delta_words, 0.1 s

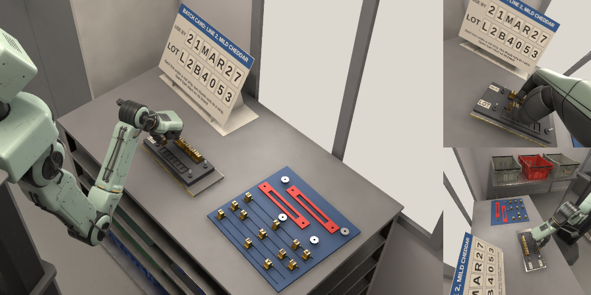R -195 1364 1310, -11 98 14, 81 1 59, 1, tips 20 41 148, 22 69 150, 8 54 76, -13 51 67. Camera 2249, 0 73 68, 100 0 0

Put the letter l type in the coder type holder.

R left 1 down 5 away 1 tipaway 0 close 1t501511497i502489497m500500500r500499500
